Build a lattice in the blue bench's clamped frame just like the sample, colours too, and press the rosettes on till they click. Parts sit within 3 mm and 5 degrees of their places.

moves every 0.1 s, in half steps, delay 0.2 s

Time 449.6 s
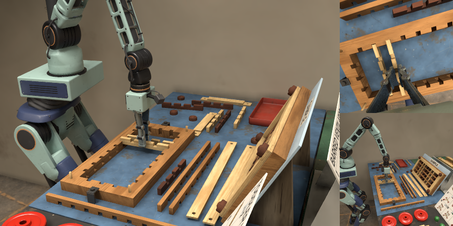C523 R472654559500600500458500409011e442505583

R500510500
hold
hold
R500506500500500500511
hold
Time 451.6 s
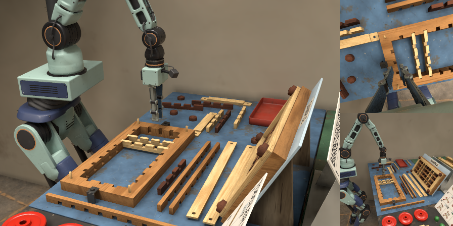C523 R485642595500600499462499408022e443496609

R539500599500496500500
R537500598500496500500
R537500598501496498500
R537500598503496499500
R539500599502496501500
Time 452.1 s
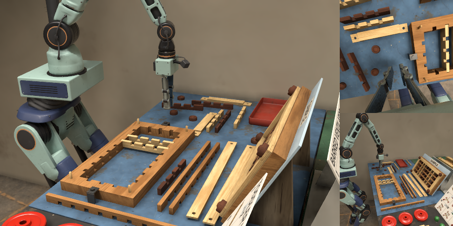C523 R497642625500600499466499406022e449498623

R539502599500496500500
R537502598501496498500
R534506590
R531516575501498498500
R519526550
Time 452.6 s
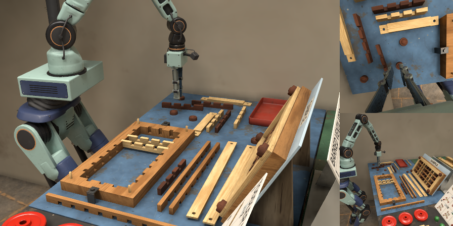C523 R507643651500600499468499405022e454503636

R509530523503498499500
R503524504
R499514497
R498506499500500500500
hold
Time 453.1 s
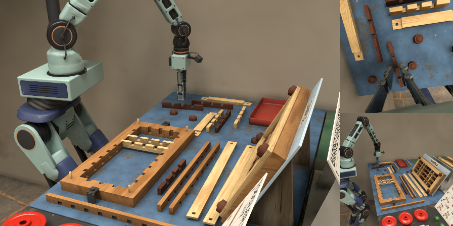C523 R509649656500600500470500405022e459508640

hold
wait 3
R499510502
R501520503
R501530503
R500532500
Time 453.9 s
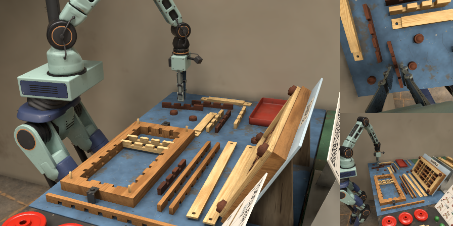C523 R508651656500600500470500405022e460510641

R500528500
R500522500
R500514500
R500506500
hold
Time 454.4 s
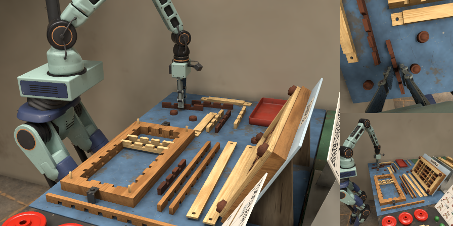C523 R509658656500600500470500405022e464514642

hold
R500500500500500500478
hold
hold
hold
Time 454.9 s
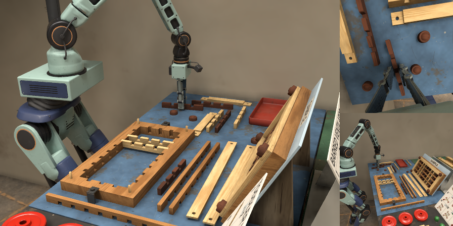C523 R509658656500600500470500405011e464514642

hold
hold
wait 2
R500488500
R500472500
R499448497
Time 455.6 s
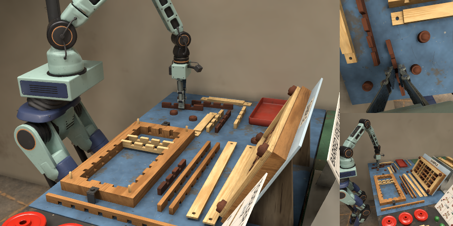C523 R509657656500600500470500405011e464513642

R497430492
R488432467500502500500
R478448439
R469472416499504502500
R468490406499504502500
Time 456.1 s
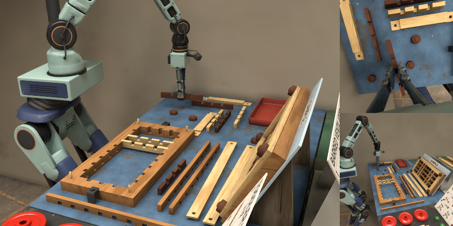C523 R506642649501600500469500405011e453502636

R467500404499504502500
R465500403499506502500
R466500406500506500500
R466500406500504500500
R466500406500504500500
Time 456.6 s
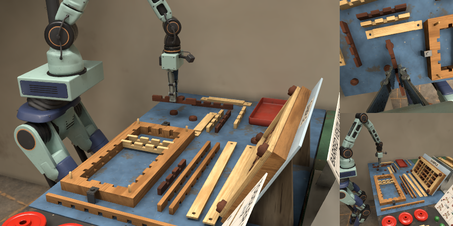C523 R497641623500600500464500407011e448497622

R466500406499504502500
R466500406497504501500
R467500404497504501500
R467500404500506500500
R468504409
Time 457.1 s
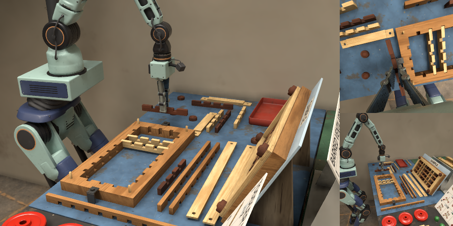C523 R487641596500600500461500408011e443496609

R473518430499504502500
R484530453
R494532477
R497526492498500499500
R498516499
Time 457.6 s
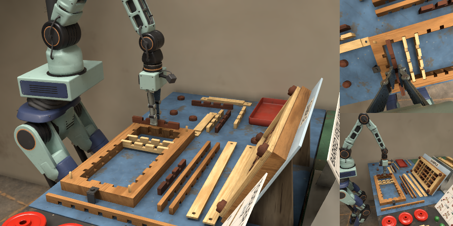C523 R481646579499600500458500409011e444499599

R499508502
hold
hold
hold
hold
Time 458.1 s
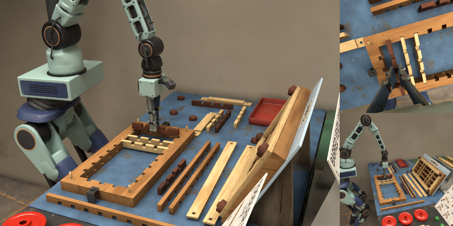C523 R481648579500600500458500409011e445500598

hold
R500504500
R500506500
R500508500
R500506500
R500506500
R500504500
R502504501
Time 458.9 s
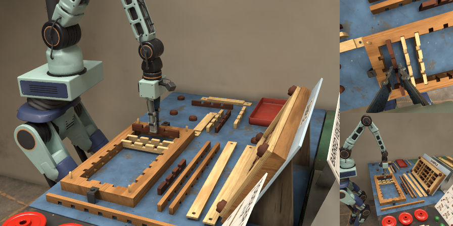C523 R481650579500600500458500409011e447501598

hold
R500504500
R499504497
R499506497
R500508500
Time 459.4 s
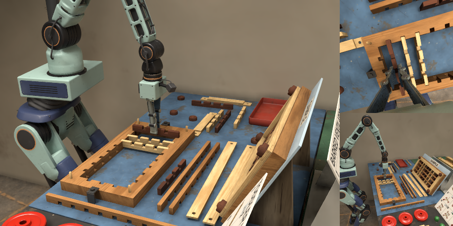C523 R481651580500600500458500409011e448502597

R499514502
R499518502
R500518500
R500514500
R500508500
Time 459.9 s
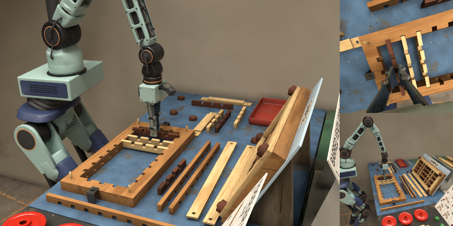C523 R481655580500600500458500409011e450505596

R500506500
hold
hold
R500504500500500500511
hold
